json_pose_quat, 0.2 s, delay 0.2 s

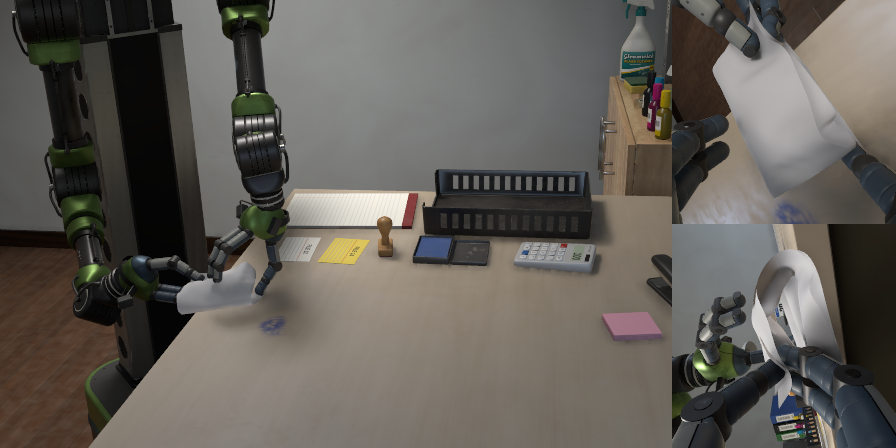R 527 -147 28, 74 67 0, -9 10 -99, 0, tips 0 -7 146, 12 3 147, -12 4 147. L 603 -94 44, 2 -55 -84, -3 84 -55, 84, tips 0 51 145, 12 -51 147, -12 -51 147. Camera 1964 -700 714, -80 48 -36, 53 84 -6
{"right": {"position": [0.527, -0.147, 0.028], "rotation": [0.664, -0.626, 0.330, -0.240], "gripper": 0.000, "thumb": [0.000, -0.007, 0.146], "index": [0.012, 0.003, 0.147], "middle": [-0.012, 0.004, 0.147]}, "left": {"position": [0.603, -0.094, 0.044], "rotation": [0.006, -0.016, 0.958, -0.285], "gripper": 0.084, "thumb": [0.000, 0.051, 0.145], "index": [0.012, -0.051, 0.147], "middle": [-0.012, -0.051, 0.147]}}

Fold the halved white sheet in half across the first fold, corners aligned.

{"right": {"position": [0.527, -0.148, 0.027], "rotation": [0.672, -0.635, 0.311, -0.220], "thumb": [0.000, 0.010, 0.137], "index": [0.012, -0.011, 0.140], "middle": [-0.012, -0.010, 0.140]}, "left": {"position": [0.604, -0.103, 0.028], "rotation": [0.005, -0.016, 0.989, -0.149], "gripper": 0.089, "thumb": [0.000, 0.055, 0.146]}}
